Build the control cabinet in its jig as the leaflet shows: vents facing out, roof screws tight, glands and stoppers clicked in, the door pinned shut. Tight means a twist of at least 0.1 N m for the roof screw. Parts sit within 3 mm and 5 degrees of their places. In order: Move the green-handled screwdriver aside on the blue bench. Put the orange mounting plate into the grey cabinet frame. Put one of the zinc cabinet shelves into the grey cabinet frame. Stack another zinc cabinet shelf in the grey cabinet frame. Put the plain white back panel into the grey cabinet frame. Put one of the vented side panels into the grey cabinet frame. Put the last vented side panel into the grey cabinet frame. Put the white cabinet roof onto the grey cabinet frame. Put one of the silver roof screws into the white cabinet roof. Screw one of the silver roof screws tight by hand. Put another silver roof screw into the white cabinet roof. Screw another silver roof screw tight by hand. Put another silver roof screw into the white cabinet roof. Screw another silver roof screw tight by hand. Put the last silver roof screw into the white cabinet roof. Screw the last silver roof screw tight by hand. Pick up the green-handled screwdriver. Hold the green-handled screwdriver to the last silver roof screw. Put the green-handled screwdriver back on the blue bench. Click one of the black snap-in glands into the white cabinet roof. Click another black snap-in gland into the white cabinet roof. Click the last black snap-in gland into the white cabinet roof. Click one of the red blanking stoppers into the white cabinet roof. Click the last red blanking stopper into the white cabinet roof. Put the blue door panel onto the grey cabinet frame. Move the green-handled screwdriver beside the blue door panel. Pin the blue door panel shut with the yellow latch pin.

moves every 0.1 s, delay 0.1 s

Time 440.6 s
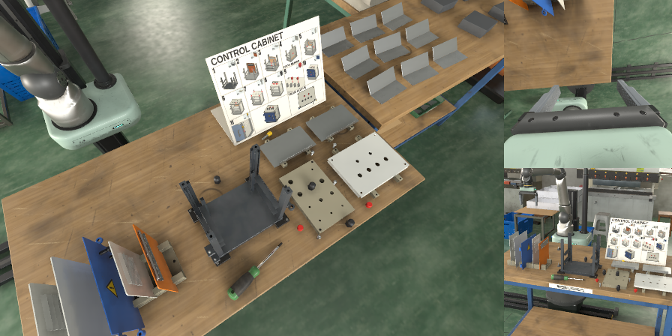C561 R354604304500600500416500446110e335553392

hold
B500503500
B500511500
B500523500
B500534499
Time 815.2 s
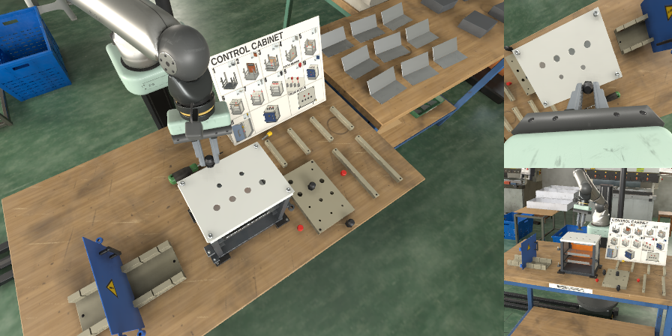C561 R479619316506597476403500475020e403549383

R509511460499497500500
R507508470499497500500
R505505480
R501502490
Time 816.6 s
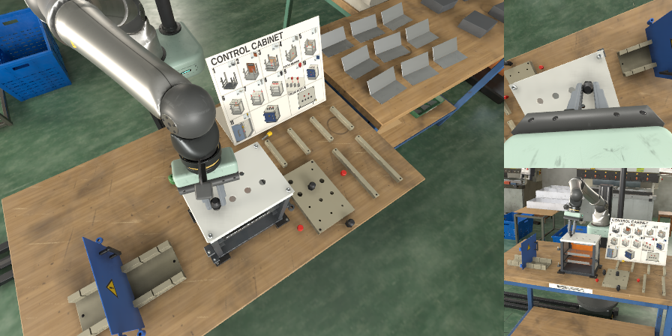C561 R483626296508597475405500470020e412564372

R500508500
R500506500
hold
R501504500500500500500
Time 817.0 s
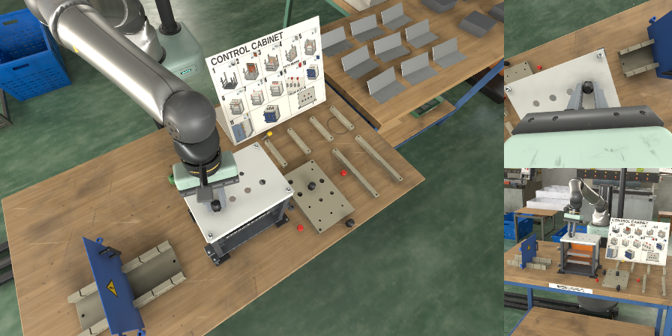C561 R483629296508597475405500470020e412565372

hold
hold
R500503500
R500501500
R500500500
R500498500
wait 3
R500498500500500500515
R500498500500500500510
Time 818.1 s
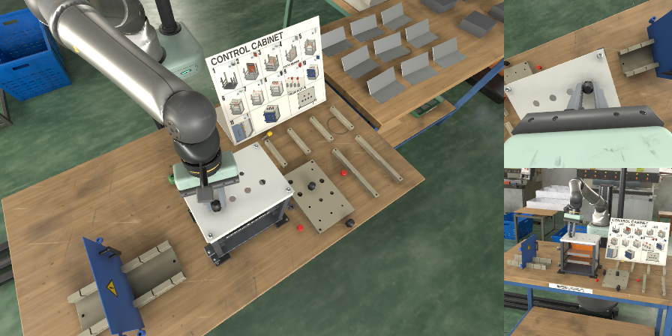C561 R483629296508597475405500470020e412565372

hold
hold
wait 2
R500492501
R501483503500501500500
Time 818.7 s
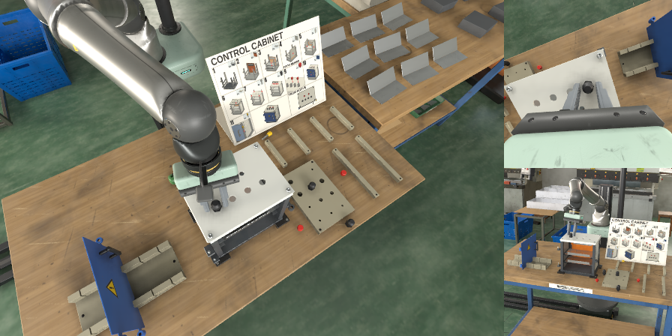C561 R483628296508597475405500470030e412565372

R510480509500505500500
R521483516501510500504e517496506
R532487522501515500500e527499507
R539490526501519500500e537501510
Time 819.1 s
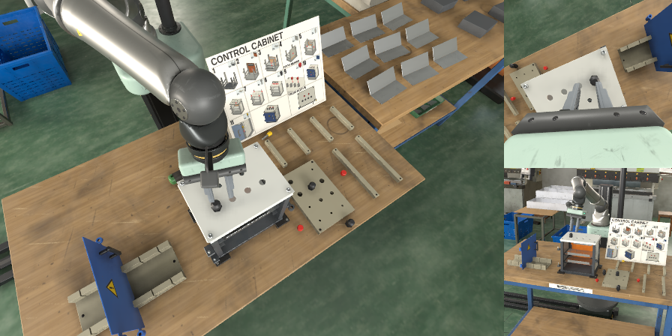C561 R488620300506597475403500477030e416562374

R544493528501522500500e543504511
R544496528501522500500e545509512
R542499527501522500500e546514513
R541502526501521500500e547518514
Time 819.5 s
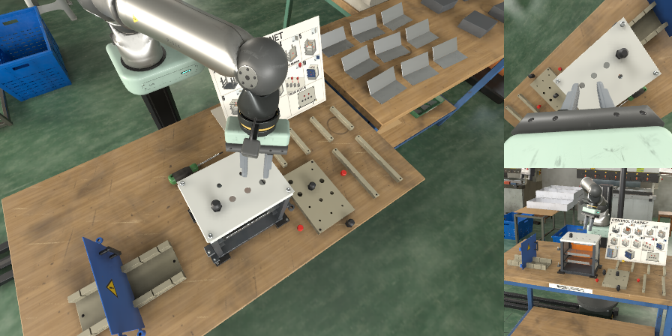C561 R506617312499597476400501509034e434564379

R535503522500518501500e541520514
R529506518499515501500
R528513516499515500500
R529522517500515500500
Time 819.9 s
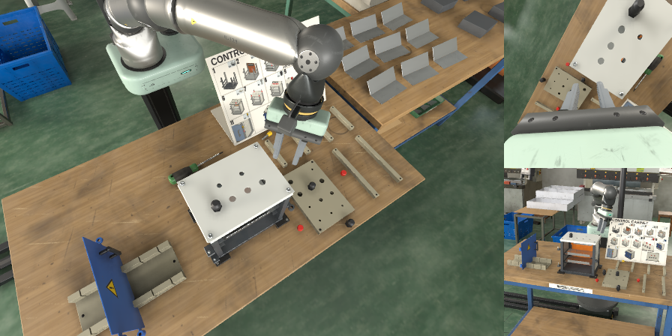C561 R522618322491597478407500537034e452572384

R523535513500512501500
R514544507499508500500
R505548502
R500550499500501500500
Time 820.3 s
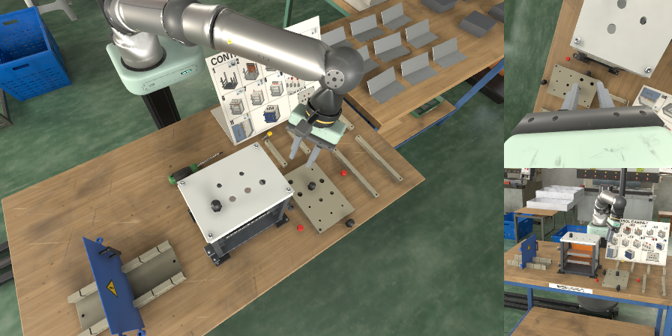C561 R532635327487597479416500554034e463584387

R499550498
R499550498e495515489
R498547498e497517490
R499544499e498517493
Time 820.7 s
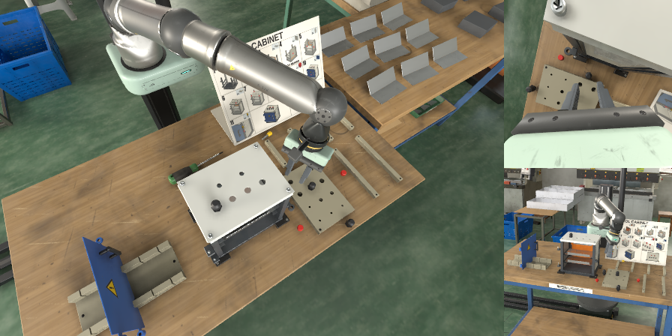C561 R532658326487597480416500554034e461591383

R500533499
R500521499
R500510500
hold
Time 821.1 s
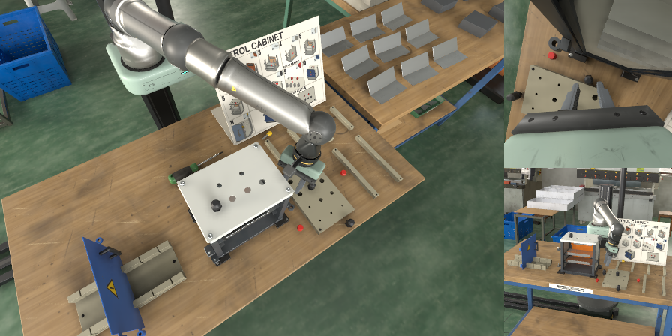C561 R531671326487597480416500554034e462596381

hold
R500500499
hold
R500500500
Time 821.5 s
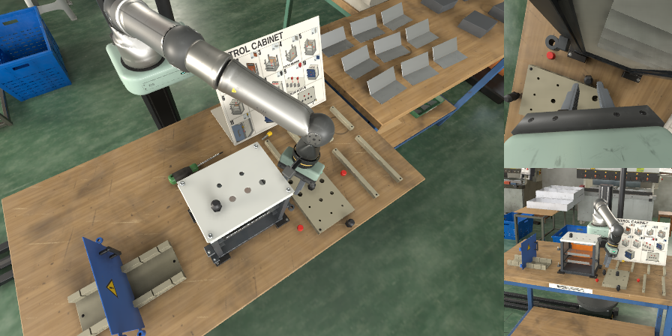C561 R531671326487597480416500554034e462596381

hold
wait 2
R499507499
R497514497
R497518496
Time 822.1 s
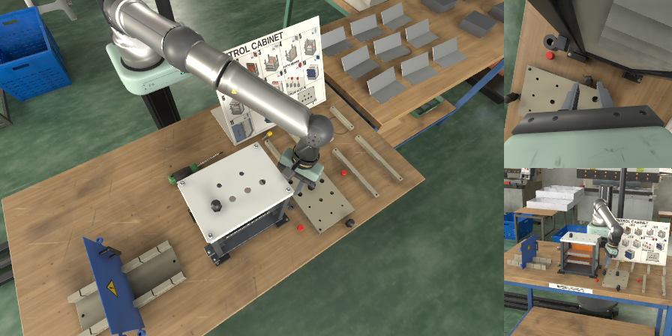C561 R531673326487597480416500554034e462596381

R497518497
R498515498
R499511497
hold
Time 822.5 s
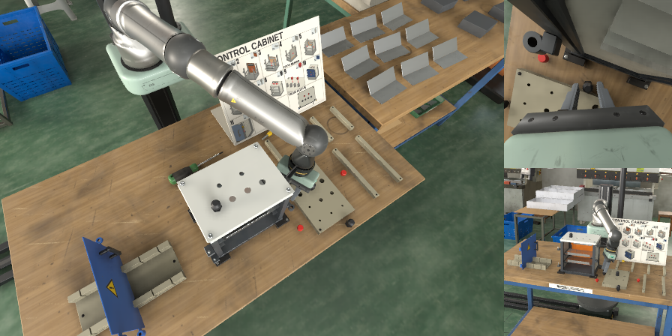C561 R530680324487597480416500554034e462601380

R500502500
hold
R500500500500500500467
hold
hold
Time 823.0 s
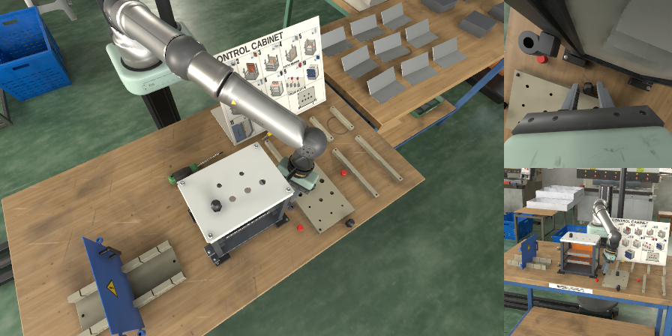C561 R530681324487597480416500554031e462601380

hold
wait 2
R500492501
R501482502
R503471504
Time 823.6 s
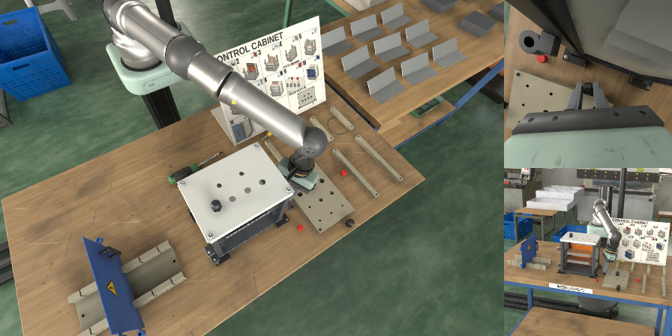C561 R530678324487597480416500554020e462599381

R504462506
R504454507
R504450506e498481506
R502448504
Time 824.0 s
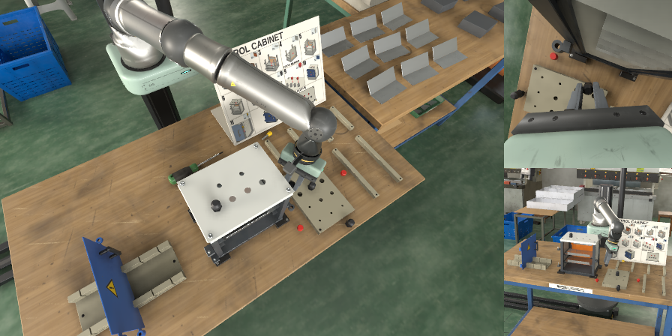C561 R532660327487597479416500554020e461590383

R499447502
R498447501
R497448499
R491450495
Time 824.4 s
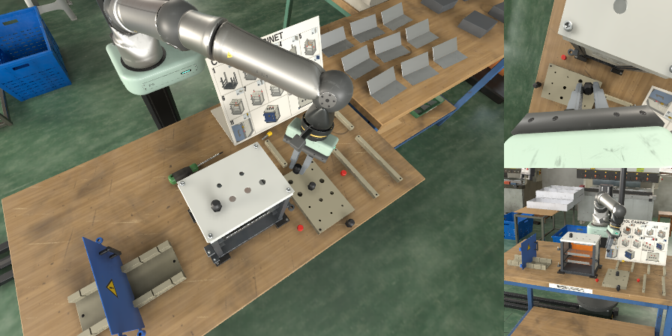C561 R532640328487597480416500554020e461583386

R483454489500499500500
R472465481
R463480475500499500500
R458492471500498500500e463481480
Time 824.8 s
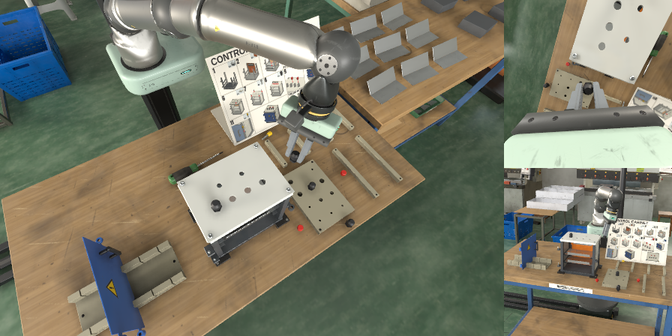C561 R524620323487597479415500553020e459577387

R457500470500498500500
R458504470500498500500
R460505472
R467506477500499500500
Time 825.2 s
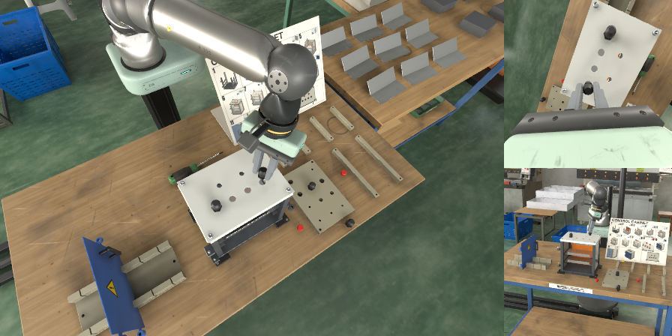C561 R505619310488597479414500550020e442570379

R474507482
R481506487
R486505491
R492504495
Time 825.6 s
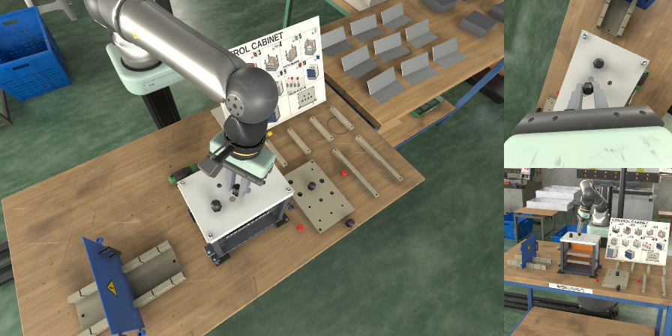C561 R493622302488597479413500550020e434568376

hold
hold
hold
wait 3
R500504500
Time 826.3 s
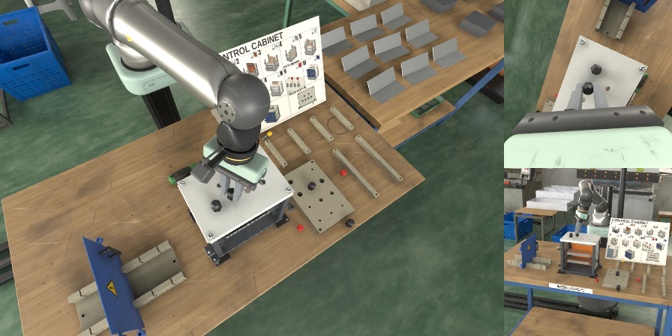C561 R491623301488597479413500550020e432568376

R500509500500499500500e497503496
R500510500
R499509500
R500507501
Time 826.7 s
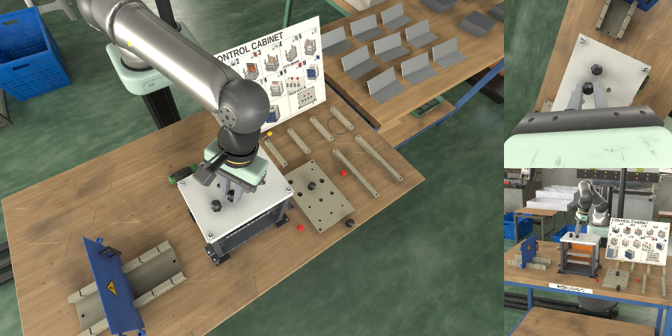C561 R491626301488597479413500549020e431568375

R500507500
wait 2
R500503500
R500501500
R500500500
R500499500
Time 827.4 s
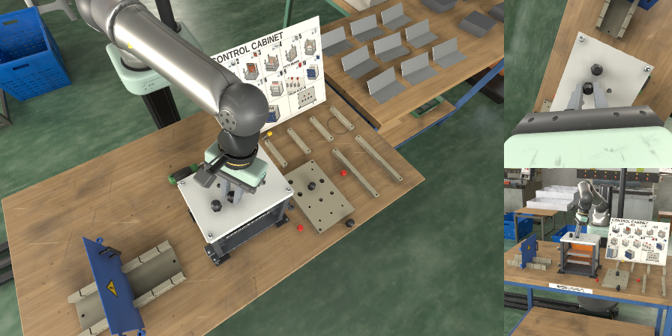C561 R491627301488597479413500549020e431569375

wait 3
R500499500500500500515
R500499500500500500510
R500499500
hold
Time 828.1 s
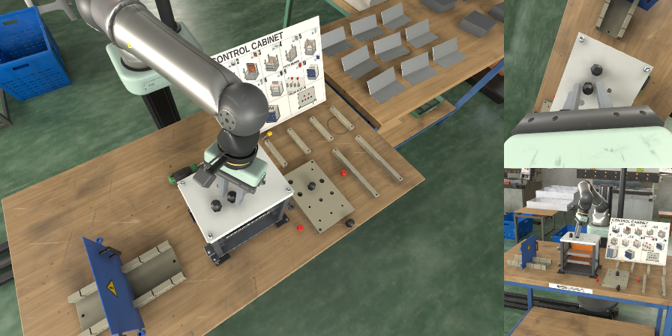C561 R491627301488597479413500549030e431569375

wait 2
R501492501
R503484503
R511481509500497500500
R520483515500494500505
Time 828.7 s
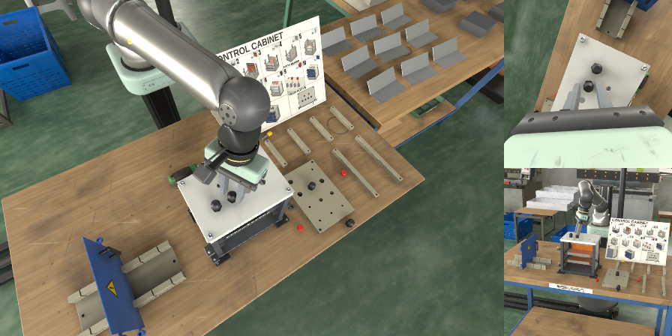C561 R492623302488597479413500549030e432568375

R532488522500491500500
R540493527499488500500e518500509
R544496529499486500500e520503509
R544496529500486500500
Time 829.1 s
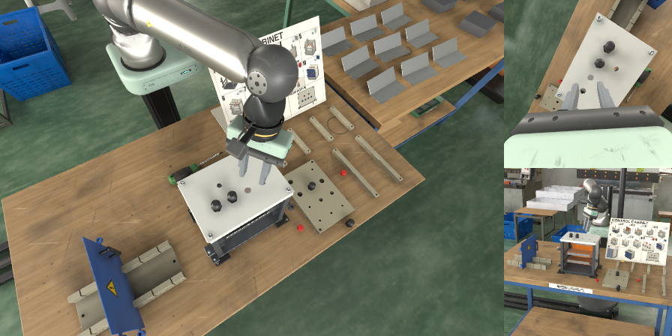C561 R505618310491597477407501537035e438566379

R544498529500486500500
R544502529499485499500
R542511526498483499500
R539520522498482500500
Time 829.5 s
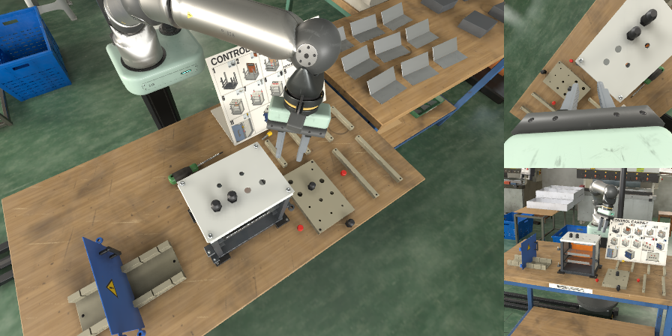C561 R527618324498597474401501512035e451570386

R531524516498484500500
R523523511498486500504
R520527510498486500500e505512496
R521534509498487500497
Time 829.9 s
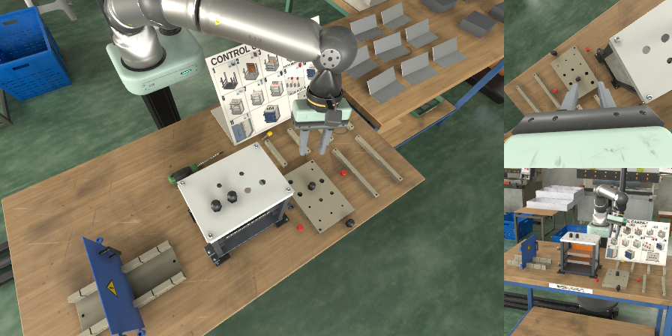C561 R539627330503596472400501490039e455573387

R518540507499489500500
R515544507499490500500
R511547505499494499500
R508548504499497499500
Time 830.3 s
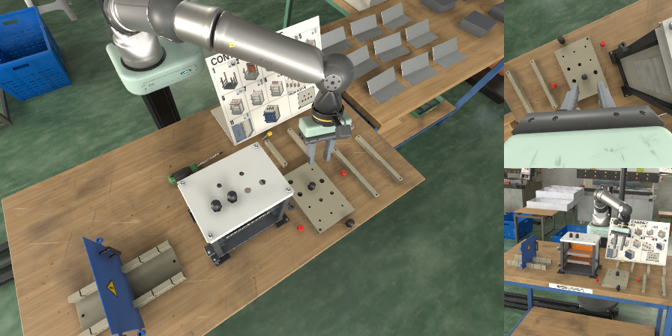C561 R547647334508595471404500471036e459582384

R505546502
R503543501500500500500e505522495
R502532500
R501521500
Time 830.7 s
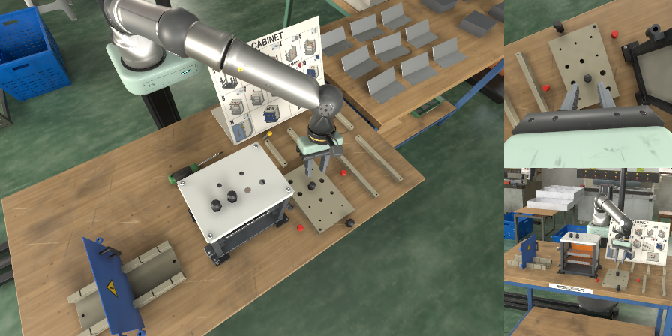C561 R549666335509595471405500470036e462591383

R501509501
hold
hold
hold
R500500500
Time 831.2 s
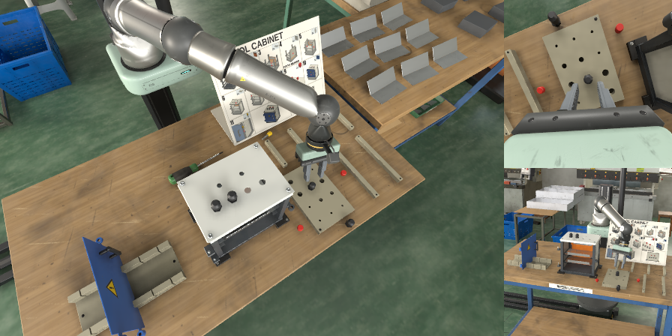C561 R550670335509595470405500470036e462592383

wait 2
R500507498
R501515495
R502518494
R502517495
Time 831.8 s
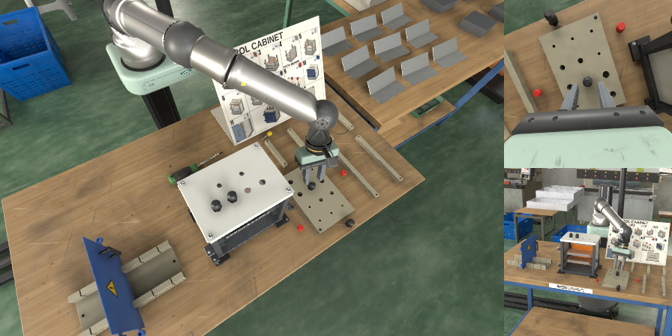C561 R550674334509595471405500470036e463594383

R501514496
R501512497
hold
hold
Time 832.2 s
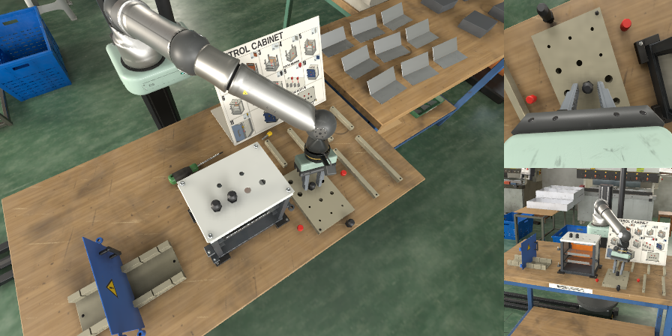C561 R550680332509595471405500470036e464599383

R500500499500500500465
hold
hold
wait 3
R500492500
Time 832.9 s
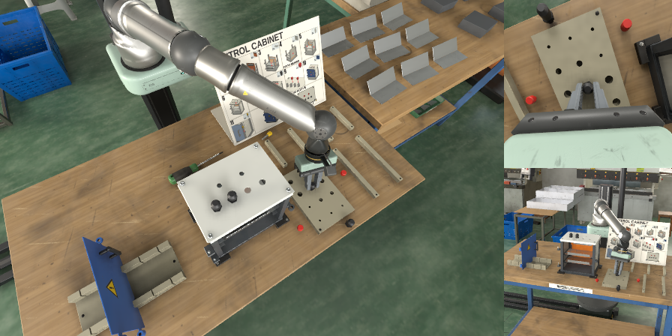C561 R551680332509595470405500470020e465600383

R500483501
R498473501
R497467500e492482498
R495459500
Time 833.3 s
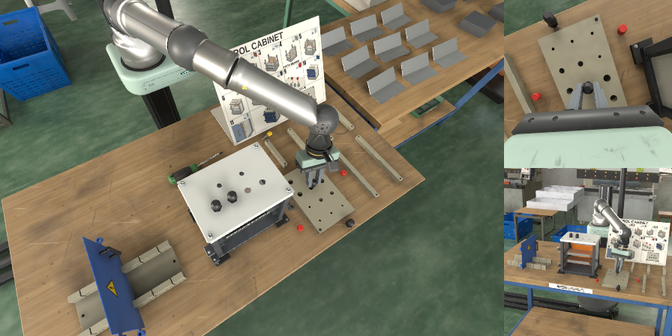C561 R550673332509595470405500470020e464595383

R493452500
R491448500501501500500
R489448499501503500500
R486450497500504501500e488476503
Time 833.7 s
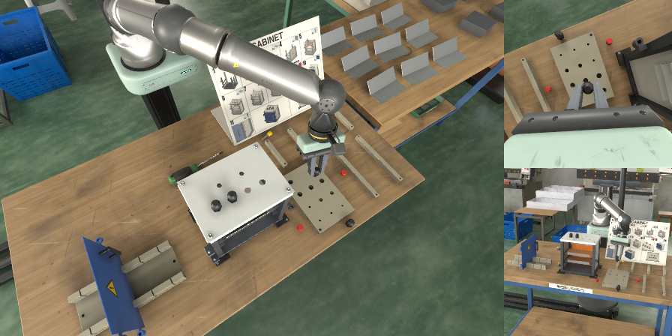C561 R547653332509595471404500471020e459584383

R482451495500506501500e488478502
R478452492501509500500e487478503
R475455489501511500500e487480503
R469463484500513500500e484482500
